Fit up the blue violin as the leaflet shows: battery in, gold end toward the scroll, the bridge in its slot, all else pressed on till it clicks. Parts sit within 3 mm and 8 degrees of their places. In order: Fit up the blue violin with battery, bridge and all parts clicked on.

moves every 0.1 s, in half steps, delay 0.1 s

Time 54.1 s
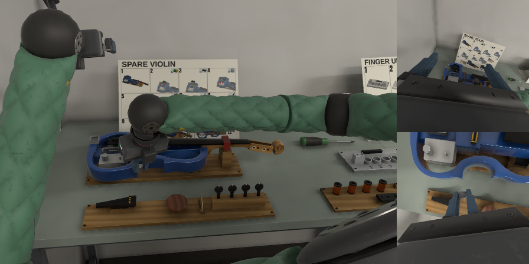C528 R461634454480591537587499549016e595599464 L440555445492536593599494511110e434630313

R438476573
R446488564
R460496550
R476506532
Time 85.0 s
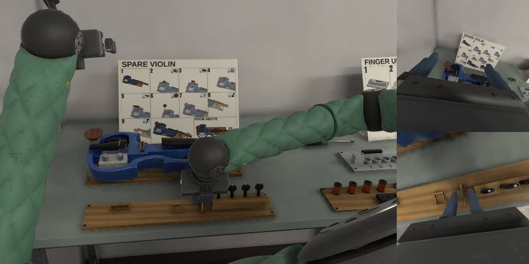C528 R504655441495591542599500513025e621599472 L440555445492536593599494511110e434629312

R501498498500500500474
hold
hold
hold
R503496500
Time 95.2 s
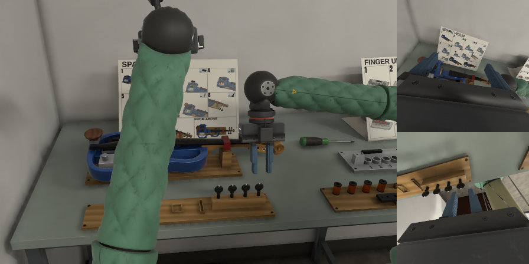C528 R543635448505594466599500512026e665601479 L484555453492536593599494511110e478629320

R493518499
R497510497502500501500
R503506497
R503502497
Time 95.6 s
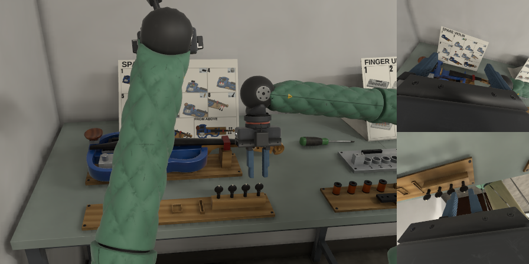C528 R541639448505594466599500512026e664602479 L484555453492536593599494511110e478629320

hold
R501500498
hold
hold
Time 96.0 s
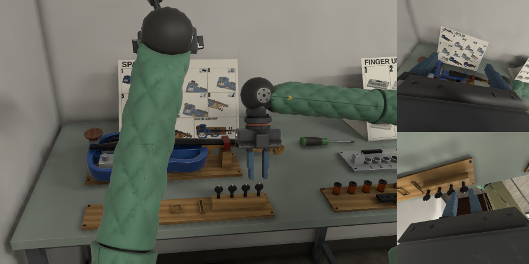C528 R541640448504594466599500512026e664602478 L484555453492536593599494511110e478629320

R504498498
hold
hold
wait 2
R505512494500498500500
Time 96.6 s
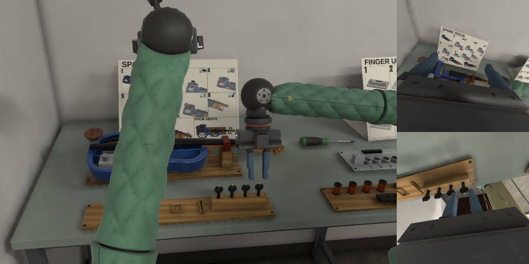C528 R541640448504594466599500512026e664602478 L484555453492536593599494511110e478629320

R508524491
R506526490
R505518491
R504514493
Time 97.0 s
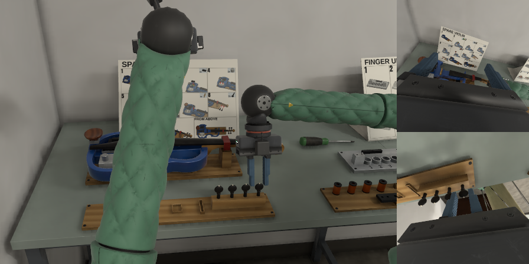C528 R542645447505594466599500513026e665604478 L484555453492536593599494511110e478629320

R504510495
R503504497
hold
R501496498499500502474
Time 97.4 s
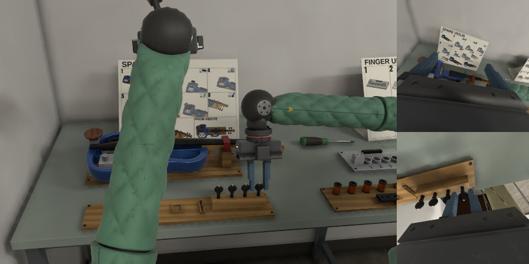C528 R542647446505594466599500513026e665606477 L484555453492536593599494511110e478629320

hold
hold
hold
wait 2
R504474498
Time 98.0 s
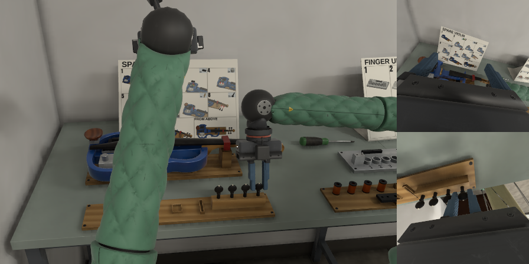C528 R542647446504594466599500513022e665606477 L484555453492536593599494511110e478629320

R504452498502500501500
R503444500506500502500
R502456501510500501500
R502468507521500503500
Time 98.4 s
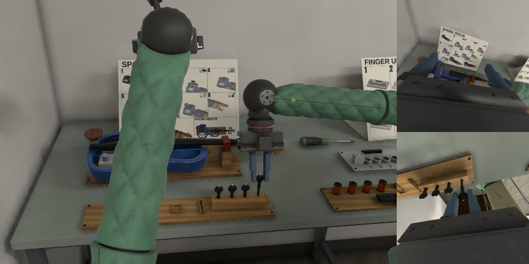C528 R542639446503595468599501513022e665603478 L484555453492536593599494511110e478629320

R504480511531500503500
R508490515539500504500
R510492519540500505500
R512494523540500505500
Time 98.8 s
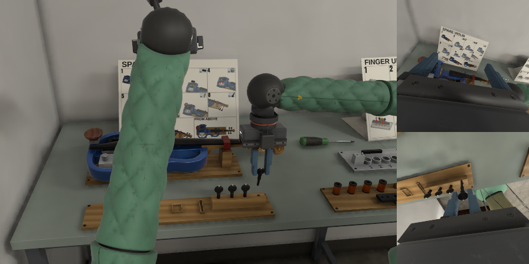C528 R543636448501599490599500513022e664596481 L484555453492536593599494511110e478629320

R514496527540500505500
R515502529537500505500
R517504530540500505500
R520508532539500504500
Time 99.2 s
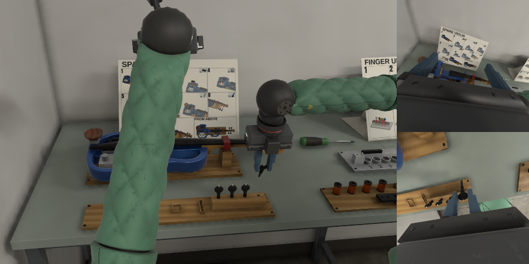C528 R545636454498598518599500513022e666590483 L484555453492536593599494511110e478629320

R521510537539500504500
R524512539537500505500
R523514541539500507500
R524516539540500505500
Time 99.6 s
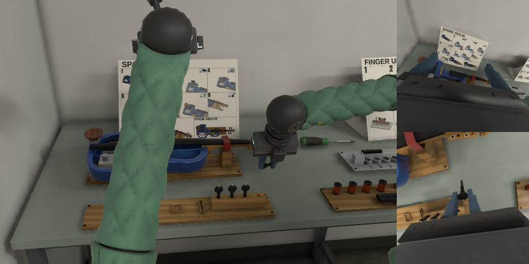C528 R549639462494590544599500513022e668586485 L484555453492536593599494511110e478629320

R521514537539500504500e499472507
R518510534539500504500e487450510
R516508534540500505500e477440509
R514508530539500507500e465440504
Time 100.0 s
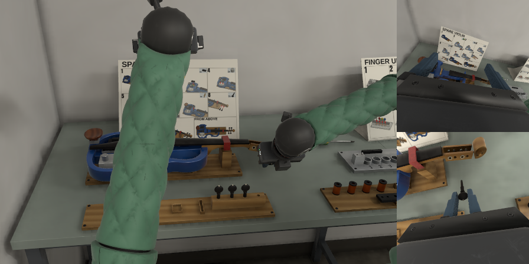C528 R553642470492574567599500513022e669580487 L484555453492536593599494511110e478629320

R511506530537500505500e459440502
R508504528539500504500e450448497
R508504525539502504500e443452493
R506500518533500504500e442454490
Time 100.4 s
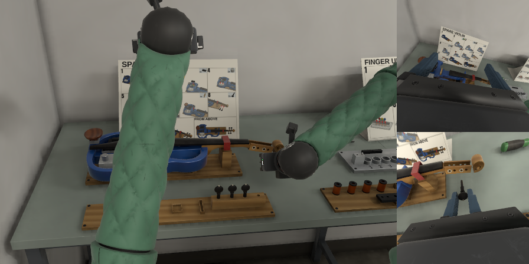C528 R554644476489552585599500513022e662567487 L484555453492536593599494511110e478629320

R504498514527500505500e442458488
R504498508520500504500e452468488
R502500507514500502500e458480488
R502500507e472480492
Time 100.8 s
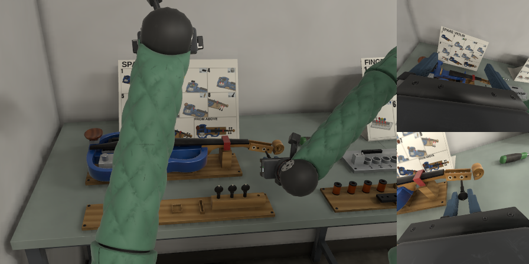C528 R555645479488536593599500513022e652558486 L484555453492536593599494511110e478629320

R501502508e475484492
R502502507e480486493
R502502504e480486493
R503500503e484490494
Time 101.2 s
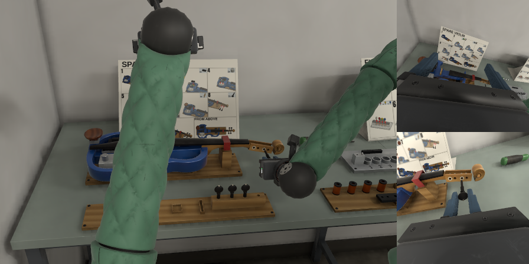C528 R554646481488534593599500513022e648553484 L484555453492536593599494511110e478629320

Re490500497
hold
R503500500
hold
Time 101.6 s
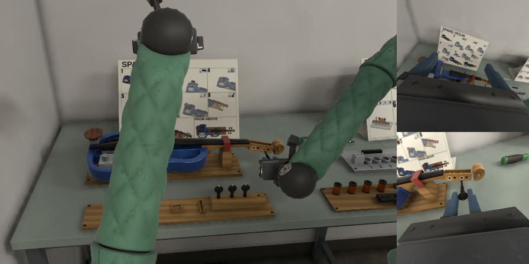C528 R554646481488534593599500513022e646551484 L484555453492536593599494511110e478630320

R503498500
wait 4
R504498501
hold
R504498498
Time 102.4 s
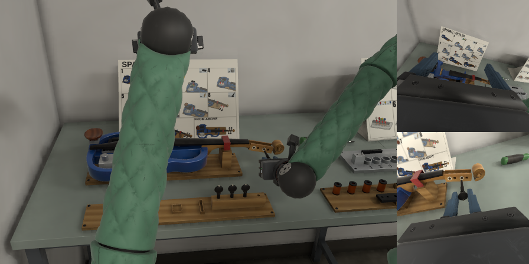C528 R554646481488534593599500513022e646551484 L484555453492536593599494511110e478630320

hold
hold
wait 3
R503496503
R502496507497500500500
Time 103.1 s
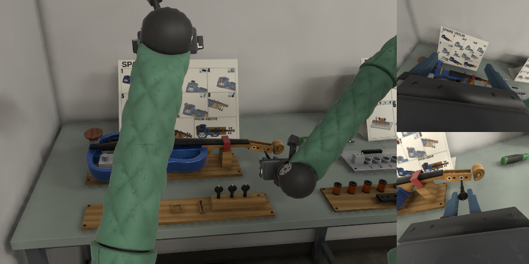C528 R554646481488534593599500513022e646551484 L484555453492536593599494511110e478630320

R502496510
R502496510
R501496511
R501496511
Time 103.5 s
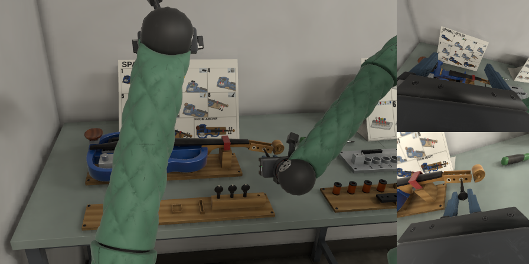C528 R554646483488536593599500513022e648550484 L484555453492536593599494511110e478630320

R501496511
R501496511
R501496511
R501498511
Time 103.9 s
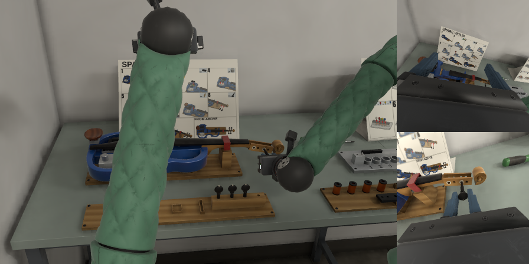C528 R554646486488536593599500513022e649550485 L484555453492536593599494511110e478630320

R501498511
R501498511
R501496511
R501496514
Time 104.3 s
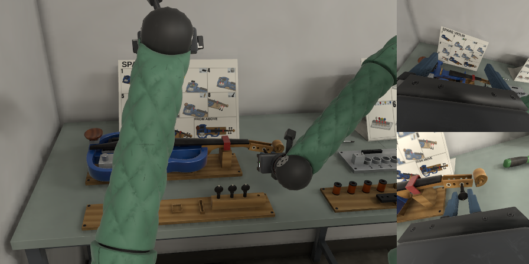C528 R554646488488536593599500513022e649550485 L484555453492536593599494511110e478630320

R501496514
R501498517
R500498518
R500496518
